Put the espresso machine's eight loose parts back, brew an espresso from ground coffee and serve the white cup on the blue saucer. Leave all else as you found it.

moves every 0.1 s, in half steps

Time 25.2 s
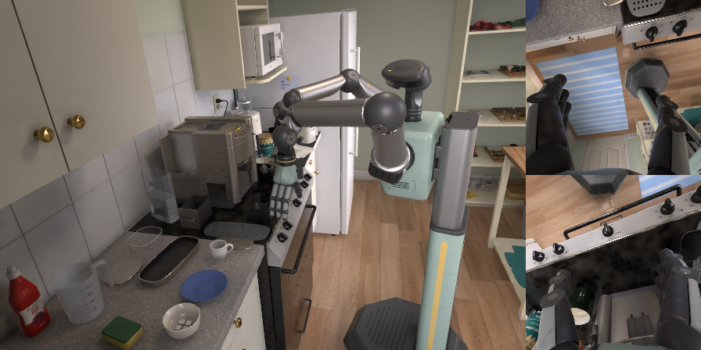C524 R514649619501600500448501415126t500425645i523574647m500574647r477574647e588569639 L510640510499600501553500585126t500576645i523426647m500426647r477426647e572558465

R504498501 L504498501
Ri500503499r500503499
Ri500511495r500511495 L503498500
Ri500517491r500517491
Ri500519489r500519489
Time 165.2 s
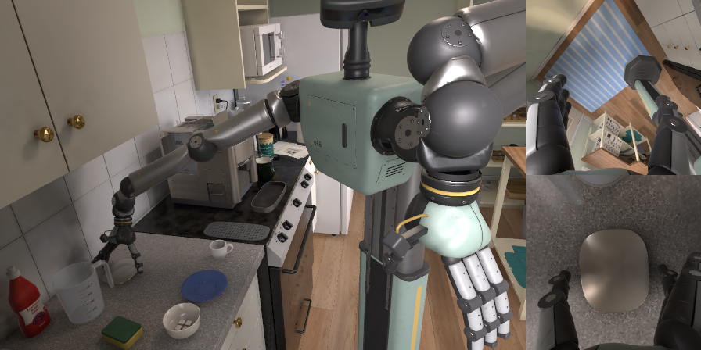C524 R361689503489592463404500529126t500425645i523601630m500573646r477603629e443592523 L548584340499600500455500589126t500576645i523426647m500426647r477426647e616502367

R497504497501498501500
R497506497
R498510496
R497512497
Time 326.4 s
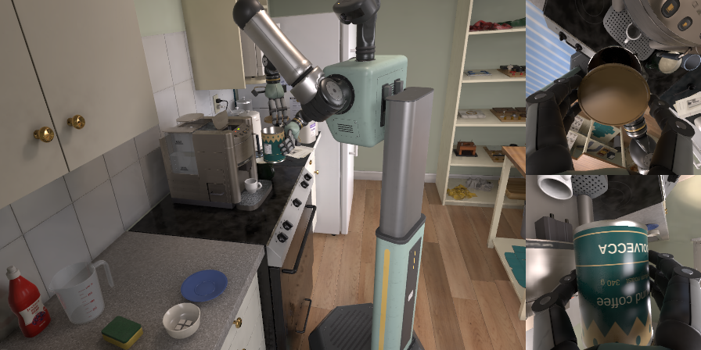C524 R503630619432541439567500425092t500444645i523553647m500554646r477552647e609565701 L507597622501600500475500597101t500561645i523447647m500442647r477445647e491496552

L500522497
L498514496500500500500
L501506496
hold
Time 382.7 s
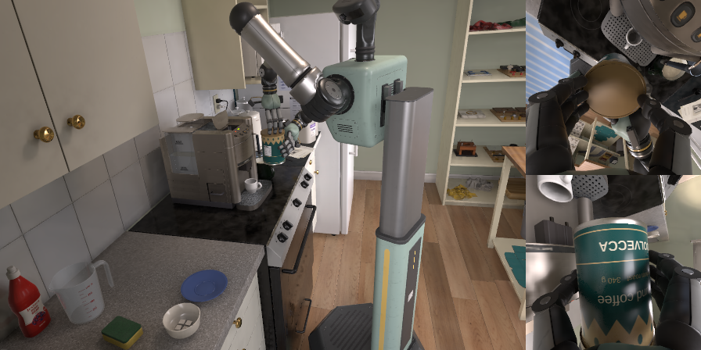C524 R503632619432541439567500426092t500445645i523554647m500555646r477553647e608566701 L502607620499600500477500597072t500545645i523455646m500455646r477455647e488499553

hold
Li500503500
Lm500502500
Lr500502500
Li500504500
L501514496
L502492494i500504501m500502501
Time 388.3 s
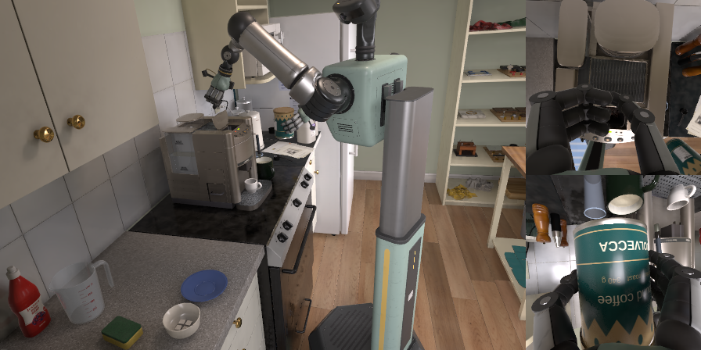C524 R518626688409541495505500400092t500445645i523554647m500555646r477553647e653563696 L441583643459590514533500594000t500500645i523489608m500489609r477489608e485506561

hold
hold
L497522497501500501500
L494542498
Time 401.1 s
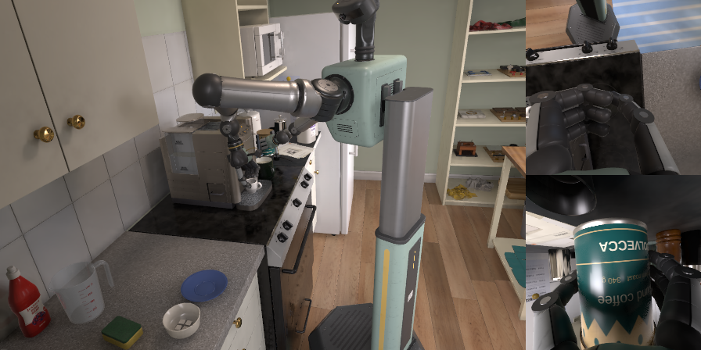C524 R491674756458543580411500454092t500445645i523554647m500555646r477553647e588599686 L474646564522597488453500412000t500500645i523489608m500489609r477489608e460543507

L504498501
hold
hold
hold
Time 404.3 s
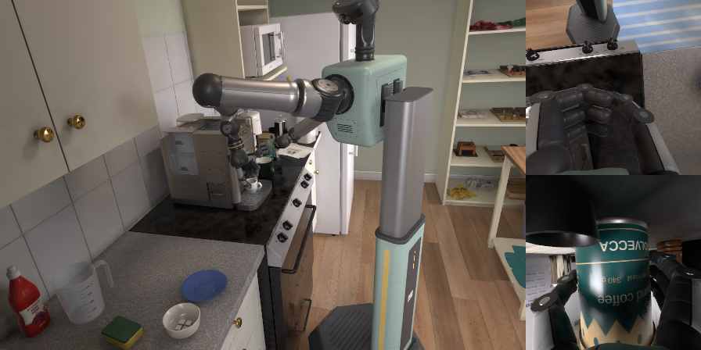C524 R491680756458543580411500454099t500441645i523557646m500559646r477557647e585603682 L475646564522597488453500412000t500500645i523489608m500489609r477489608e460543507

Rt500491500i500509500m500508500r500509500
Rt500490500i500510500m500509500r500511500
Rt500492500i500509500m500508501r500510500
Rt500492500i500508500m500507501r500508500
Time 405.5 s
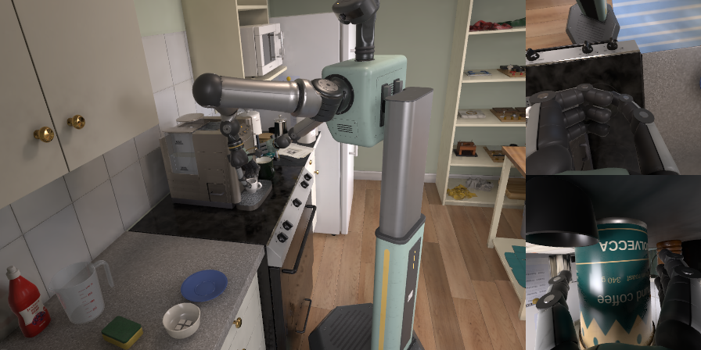C524 R491680756458543580411500454126t500426645i523572646m500572647r477572647e585603682 L475646564522597488453500412000t500500645i523489608m500489609r477489608e460543507

hold
hold
R504498496
R510496482
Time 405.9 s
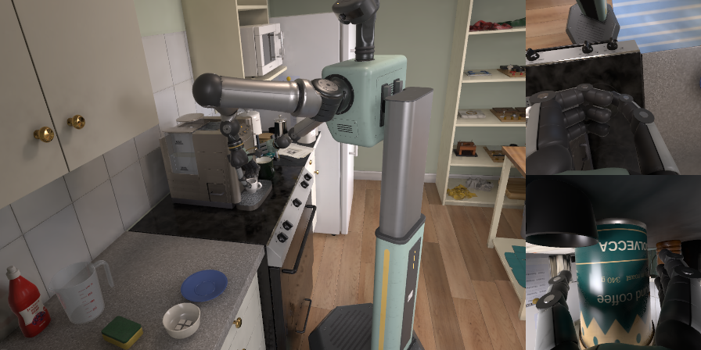C524 R491680755458543580411500454126t500426645i523572646m500572647r477572647e585603683 L475646564522597488453500412000t500500645i523489608m500489609r477489608e460543507

R519492469
R525488463
R524486460
R526482456
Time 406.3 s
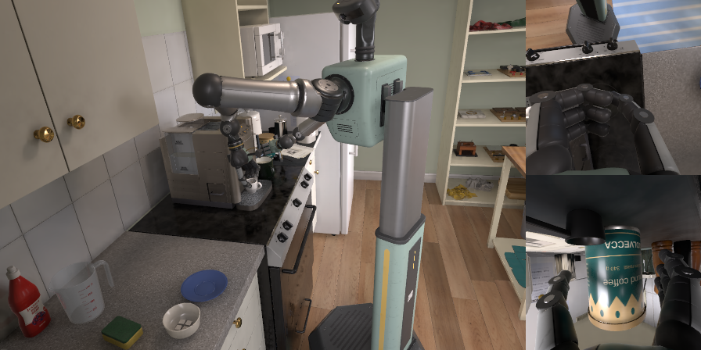C524 R496678747458543580411500454126t500426645i523572646m500572647r477572647e593601687 L475646564522597488453500412000t500500645i523489608m500489609r477489608e460543507

R527476452
R528468447
R528466447
R519476466
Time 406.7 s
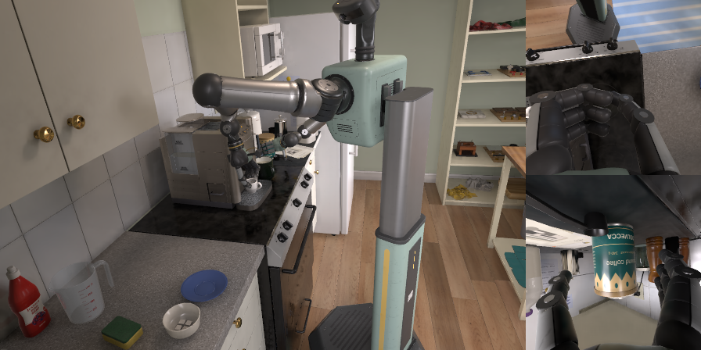C524 R501673737458543580411500454126t500426645i523572646m500572647r477572647e601597692 L475646564522597488453500412000t500500645i523489608m500489609r477489608e460543507

hold
hold
hold
hold
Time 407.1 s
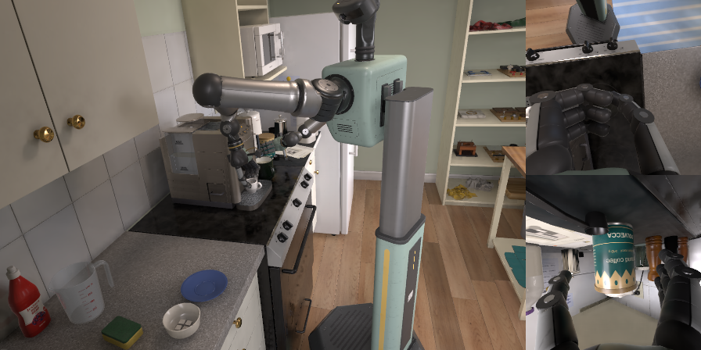C524 R501672736458543580411500454126t500426645i523572646m500572647r477572647e602596692 L474646564522597488453500412000t500500645i523489608m500489609r477489608e460543507

hold
hold
hold
hold
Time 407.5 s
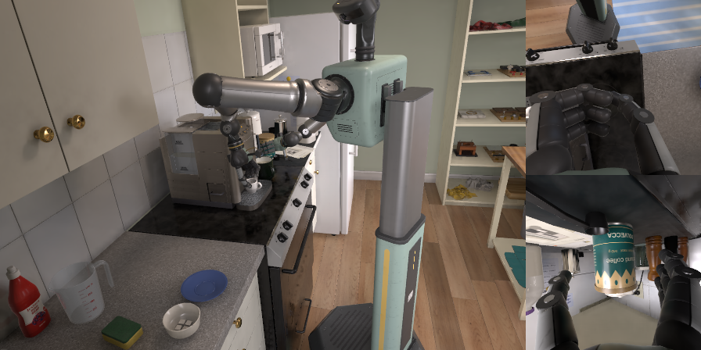C524 R502672736458543580411500454126t500426645i523572646m500572647r477572647e602596692 L475646564522597488453500412000t500500645i523489608m500489609r477489608e460543507

hold
hold
hold
hold
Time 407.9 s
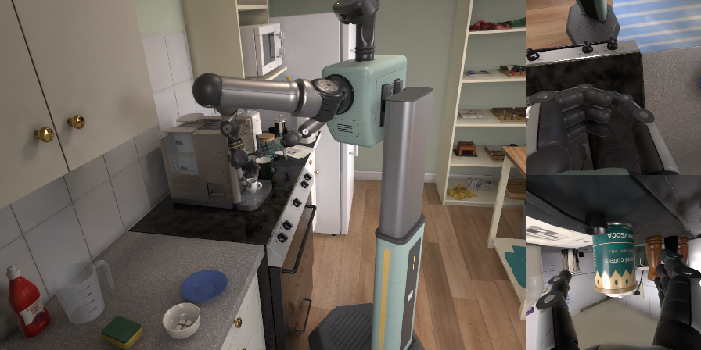C524 R501672736458543580411500454126t500426645i523572646m500572647r477572647e602596692 L475646564522597488453500412000t500500645i523489608m500489609r477489608e460543507

hold
hold
hold
hold
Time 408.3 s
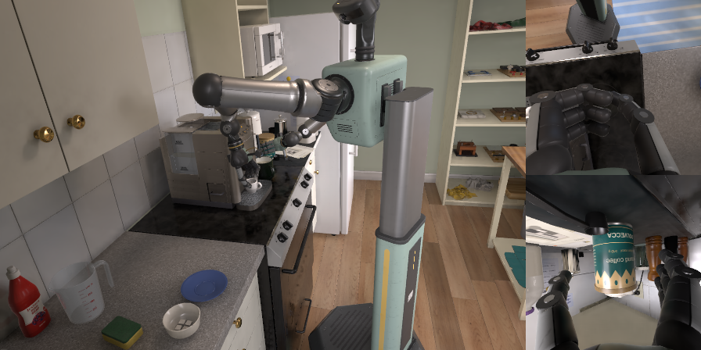C524 R501672736458543580411500454126t500426645i523572646m500572647r477572647e602596692 L475646564522597488453500412000t500500645i523489608m500489609r477489608e460543507

hold
hold
hold
hold
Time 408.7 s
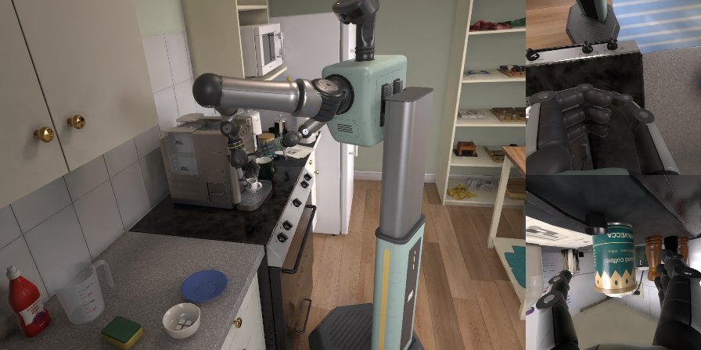C524 R501672736458543580411500454126t500426645i523572646m500572647r477572647e602596692 L475646564522597488453500412000t500500645i523489608m500489609r477489608e460543507

hold
hold
hold
hold
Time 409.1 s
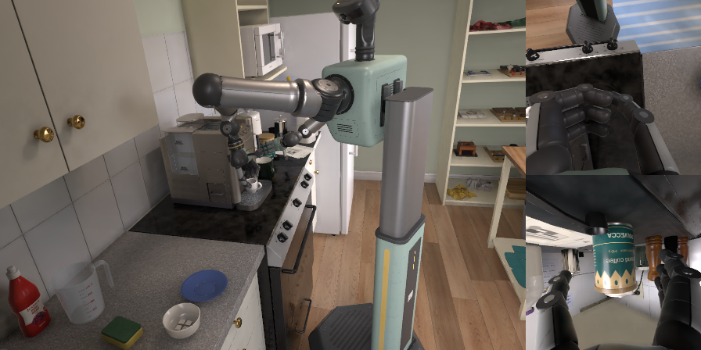C524 R501672736458543580411500454126t500426645i523572646m500572647r477572647e602596692 L475646564522597488453500412000t500500645i523489608m500489609r477489608e460543507

hold
hold
hold
hold
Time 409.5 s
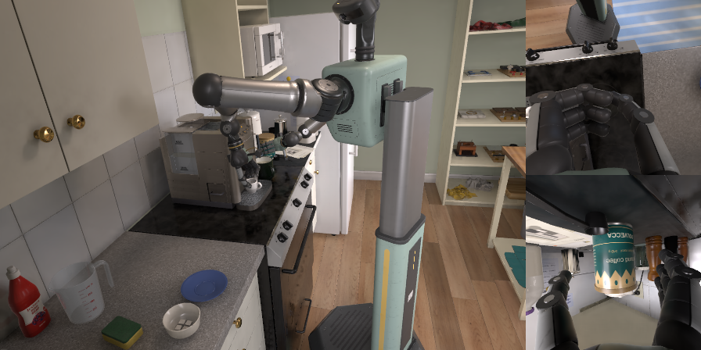C524 R501672736458543580411500454126t500426645i523572646m500572647r477572647e602596692 L475646564522597488453500412000t500500645i523489608m500489609r477489608e460543507

hold
hold
hold
hold
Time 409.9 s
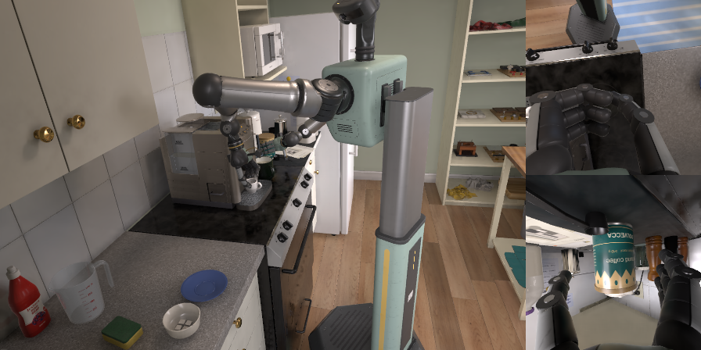C524 R501672736458543580411500454126t500426645i523572646m500572647r477572647e602596692 L475646564522597488453500412000t500500645i523489608m500489609r477489608e460543507

hold
hold
hold
hold
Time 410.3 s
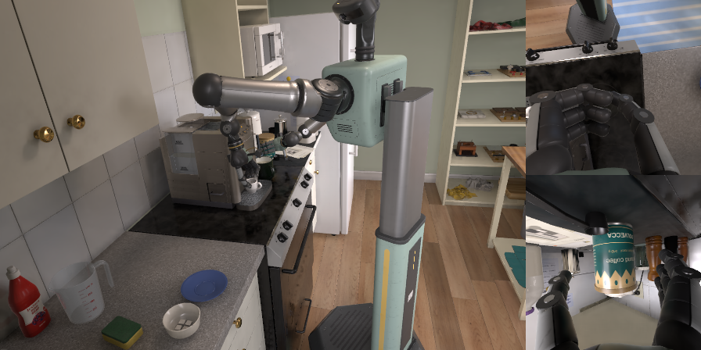C524 R501672736458543580411500454126t500426645i523572646m500572647r477572647e602596692 L475646564522597488453500412000t500500645i523489608m500489609r477489608e460543507

hold
hold
hold
hold
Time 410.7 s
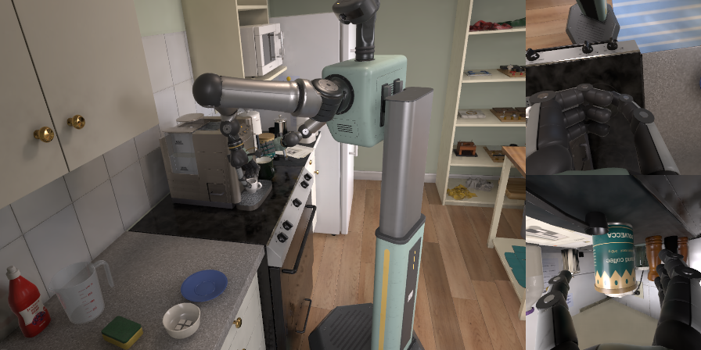C524 R501672736458543580411500454126t500426645i523572646m500572647r477572647e602596692 L475646564522597488453500412000t500500645i523489608m500489609r477489608e460543507

hold
hold
hold
hold
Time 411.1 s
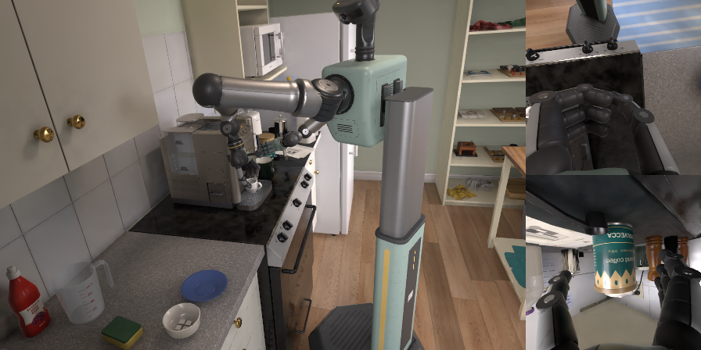C524 R501672736458543580411500454126t500426645i523572646m500572647r477572647e602596692 L475646564522597488453500412000t500500645i523489608m500489609r477489608e460543507

R532472467496492496500t500504500i500496500m500497500r500496500e538470520
R562448432493484493500t500508500i500493500m500493500r500493500
R570440415493482493500t500510500i500490500m500491500r500491500
R561450404492482491500t500510500i500490500m500490500r500490500
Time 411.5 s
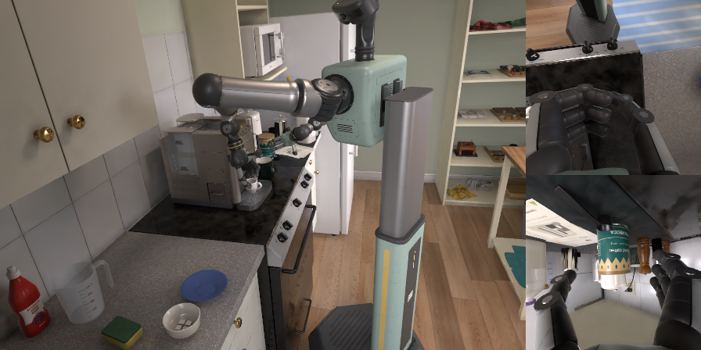C524 R513662721452549573417501444111t500435645i523563647m500564647r477564647e615588698 L475645564522597488453500412000t500500645i523489608m500489609r477489608e460543507

R543458394492482491500t500509500i500490500m500490500r500490500
R528468386494482492500t500507500i500495500m500490500r500490500
R517478381494480492500t500506500i500495500m500496500r500496500
R508486379494480492500t500505500i500495500m500496500r500496500
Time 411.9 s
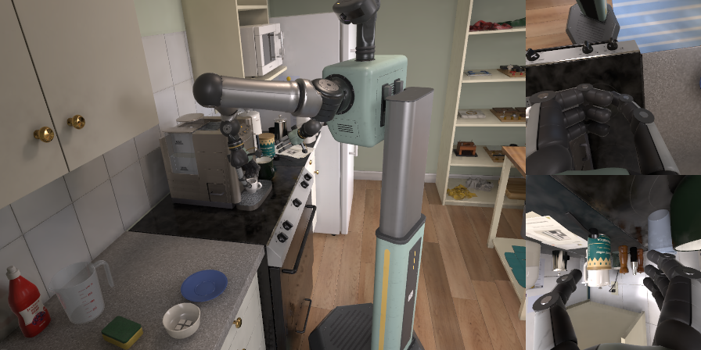C524 R518656696445556562426503432093t500443645i523555647m500554647r477554647e623586699 L475646564522597488453500412000t500500645i523489608m500489609r477489608e460543507

R500494380494482492500t500503501i500494500m500496500r500496500
R491502377494480492500t500497500i500499500m500499500r500499500
R484508379495480493500t500499499i500499500m500499500r500499500
R477512381494480495500t500501499i500499500r500499500
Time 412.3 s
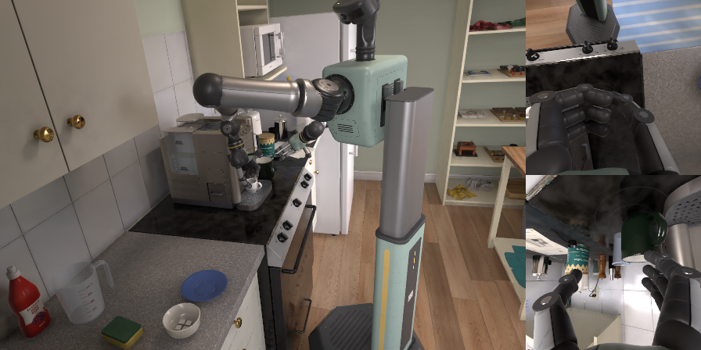C524 R515657670440561552437504422091t500443645i523552647m500552647r477552647e618593696 L475645564522597488453500412000t500500645i523489608m500489609r477489608e460543507

R473514380494480495500t500515500i500493500m500493500r500493500
R472516384494480495500t500502500i500501500m500500499r500501500
R469518384494478495500t500500499i500502500m500502500r500502500
R467522386494478495500t500496500
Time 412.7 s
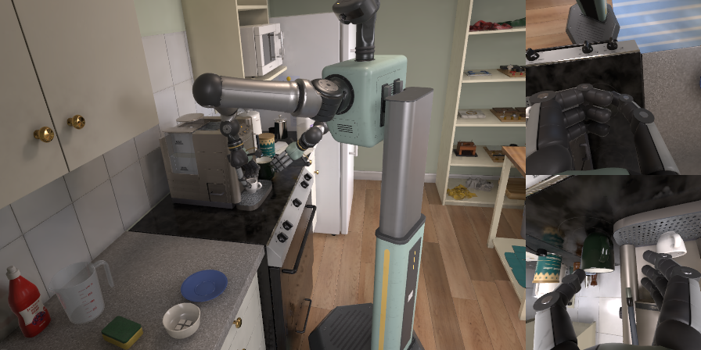C524 R509660647436565541449503414084t500448645i523551647m500550647r477551647e606604689 L474646564522597488453500412000t500500645i523489608m500489609r477489608e460543507

R465526389494480495500t500498500
R462528395494480498500
R459534413494480498500
R457536440496484499500
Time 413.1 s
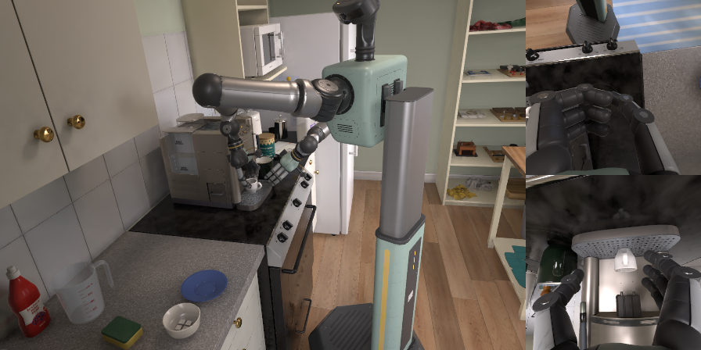C524 R499668623433569527463501407088t500446645i523552647m500552647r477552647e593613680 L474646564522597488453500412000t500500645i523489608m500489609r477489608e460543507

R464538471496490499500e465504480
R471532493499494499500e474496490
R485518502e488498495
Re499502499
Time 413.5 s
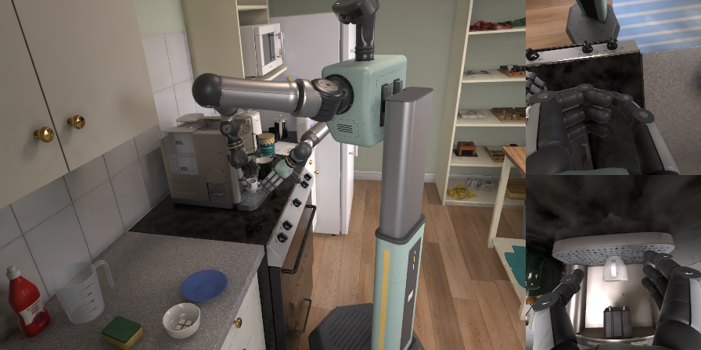C524 R493673621433570524466500406088t500446645i523552647m500552647r477552647e587613676 L474646564522597488453500412000t500500645i523489608m500489609r477489608e460543507

R503498500
hold
hold
hold
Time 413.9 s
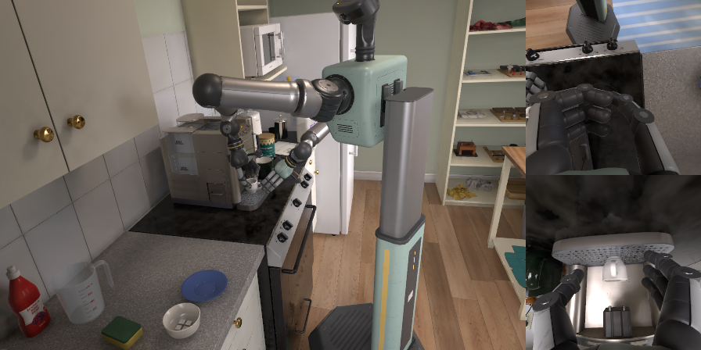C524 R493673621433570524467500406088t500446645i523552647m500552647r477552647e587613676 L475646564522597488453500412000t500500645i523489608m500489609r477489608e460543507

hold
hold
hold
hold
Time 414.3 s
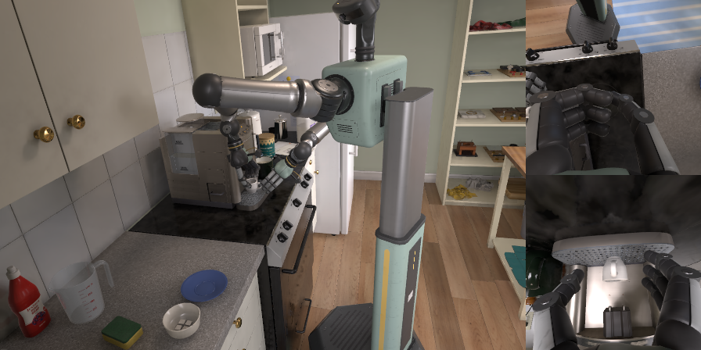C524 R493673621433570524467500406088t500446645i523552647m500552647r477552647e587613676 L474646564522597488453500412000t500500645i523489608m500489609r477489608e460543507

hold
hold
hold
hold
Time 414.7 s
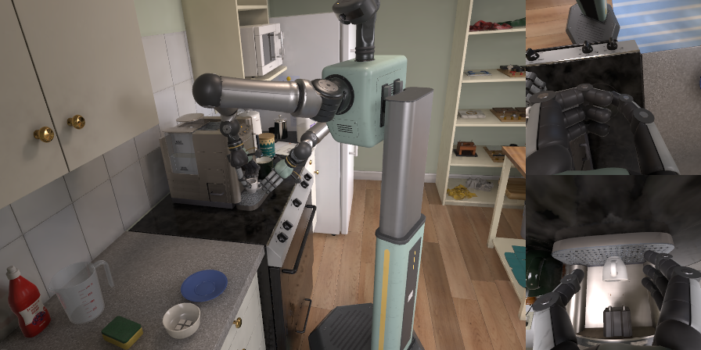C524 R493673621433570524467500406088t500446645i523552647m500552647r477552647e587613676 L474646564522597488453500412000t500500645i523489608m500489609r477489608e460543507

hold
hold
hold
hold
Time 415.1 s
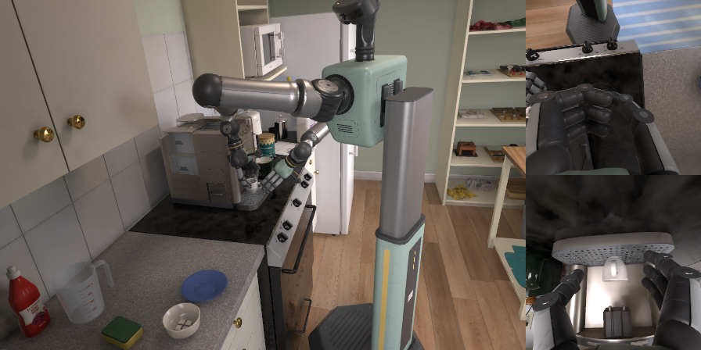C524 R493673621433570524467500406088t500446645i523552647m500552647r477552647e587613676 L474646564522597488453500412000t500500645i523489608m500489609r477489608e460543507

R499500501
R479504508
R458506514499500501500
R453508517
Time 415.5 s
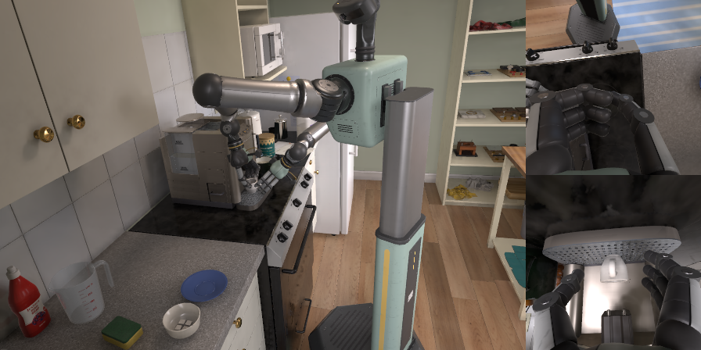C524 R487675623432570524466500406088t500446645i523552647m500552647r477552647e585614675 L475646564522597488453500412000t500500645i523489608m500489609r477489608e460543507

R457508518
R463506515
R468502512
R475502510
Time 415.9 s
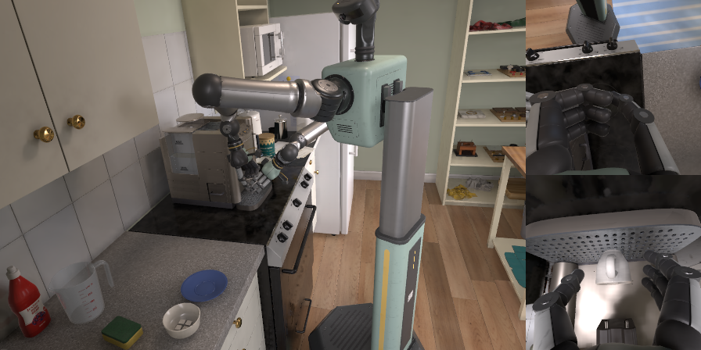C524 R478676626432570524467500406088t500446645i523552647m500552647r477552647e582614672 L474646564522597488453500412000t500500645i523489608m500489609r477489608e460543507

R479502508
R481502510
R482502508
R490500505
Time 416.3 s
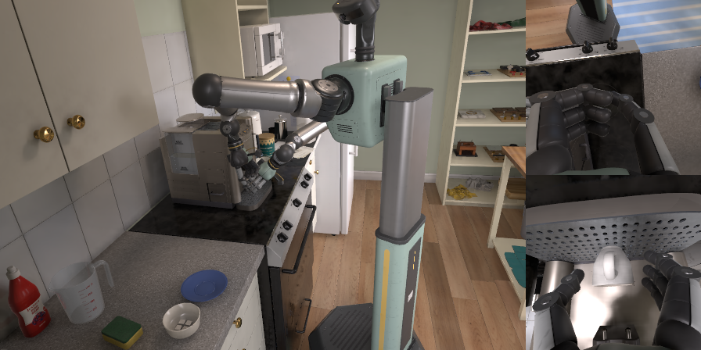C524 R473677628432570524467500406088t500446645i523552647m500552647r477552647e580614671 L474646564522597488453500412000t500500645i523489608m500489609r477489608e460543507

hold
R503498500
hold
hold
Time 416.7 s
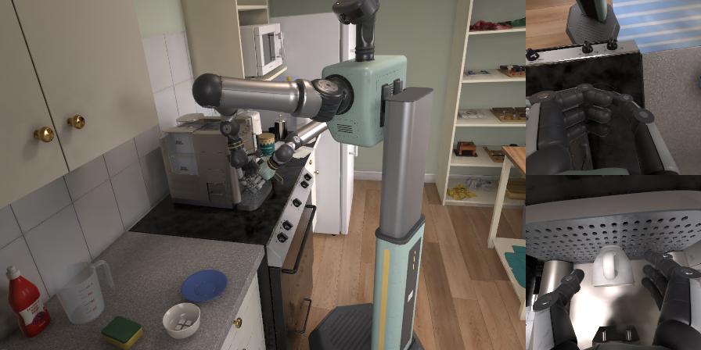C524 R473677628432570524467500406088t500446645i523552647m500552647r477552647e580614671 L475646564522597488453500412000t500500645i523489608m500489609r477489608e460543507

hold
Rt500505500i500496500m500497500r500497500
Rt500508500i500493500m500494500r500494500
Rt500511500i500490500m500491500r500490500
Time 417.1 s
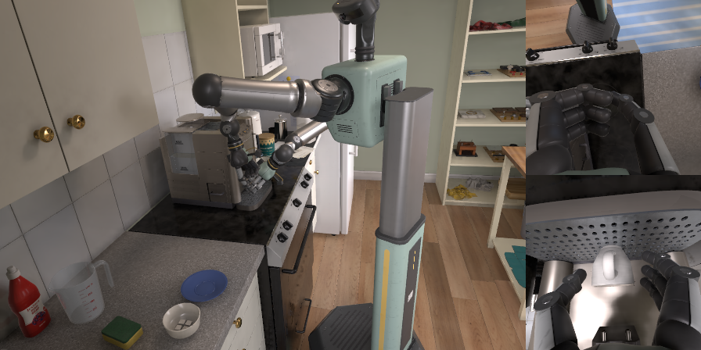C524 R473677628432570524467500406079t500451645i523547647m500548647r477548647e580614671 L474646564522597488453500412000t500500645i523489608m500489609r477489608e460543507

Rt500509500i500489500m500489500r500489500
Rt500507500i500489500m500489500r500489500
Rt500505500i500489500m500488500r500489500
Rt500505500i500488500m500488500r500488500
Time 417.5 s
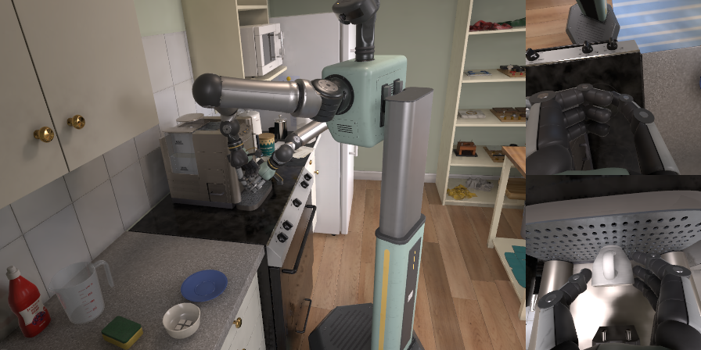C524 R473677628432570524467500406058t500459645i523534647m500535647r477535647e580614671 L474646564522597488453500412000t500500645i523489608m500489609r477489608e460543507

Rt500508500i500488500m500488500r500488500
Rt500502500i500495500m500501500r500495500
Rt500500499i500495500r500500499
Rt500504499i500499500m500496499r500497499
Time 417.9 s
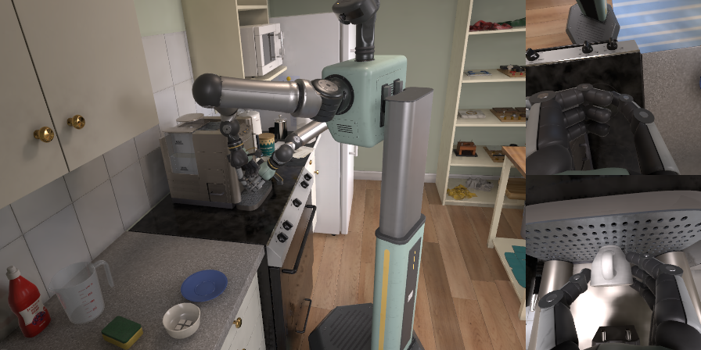C524 R473677628432570524467500406057t500459645i523526647m500534647r477531647e580614671 L474646564522597488453500412000t500500645i523489608m500489609r477489608e460543507

Rt500509499i500497499m500493499r500494499
Rt500513498i500496498m500491498r500492498
Rm500493499r500493499
Ri500496499m500493499
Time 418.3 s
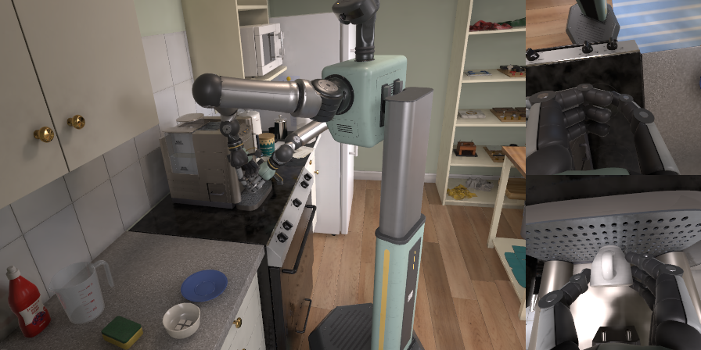C524 R473677628432570524467500406054t500460645i523525646m500532647r477529647e580614671 L474646564522597488453500412000t500500645i523489608m500489609r477489608e460543507

hold
hold
R519484493
R537472488
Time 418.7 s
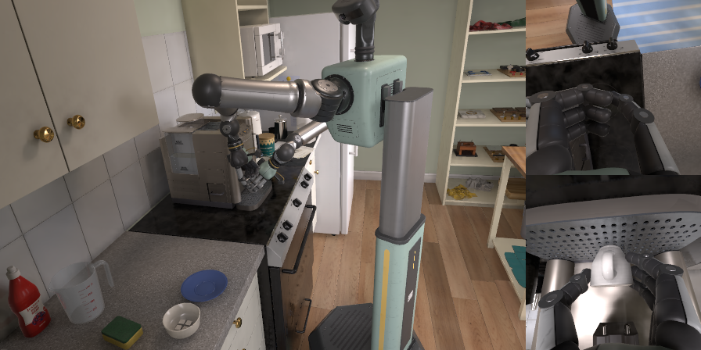C524 R476675627432570524467500406054t500461645i523526646m500532647r477529647e580614671 L474646564522597488453500412000t500500645i523489608m500489609r477489608e460543507

R547468486
R549472484
R544476483
R540480488
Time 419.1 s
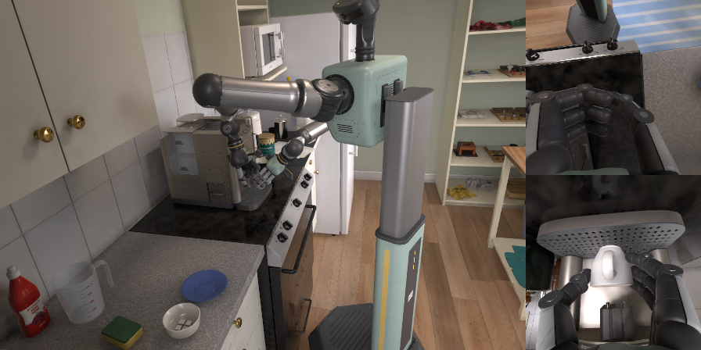C524 R485670624432570523467499406054t500461645i523526646m500532647r477529647e586615674 L475646564522597488453500412000t500500645i523489608m500489609r477489608e460543507

R536482486
R533484489
R521490494
hold
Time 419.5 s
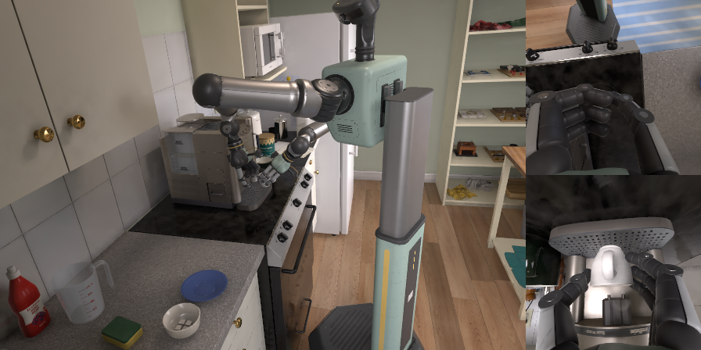C524 R490667622432570524467499406054t500461645i523526646m500532647r477529647e589616675 L474646564522597488453500412000t500500645i523489608m500489609r477489608e460543507

R503498500
hold
hold
hold
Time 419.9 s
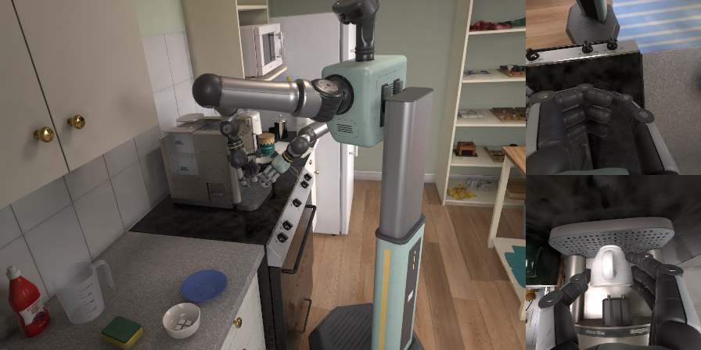C524 R490667622432570524467500406054t500461645i523526646m500532647r477529647e589616675 L474646564522597488453500412000t500500645i523489608m500489609r477489608e460543507

B496505504
B489515511
B481526520
B473536527
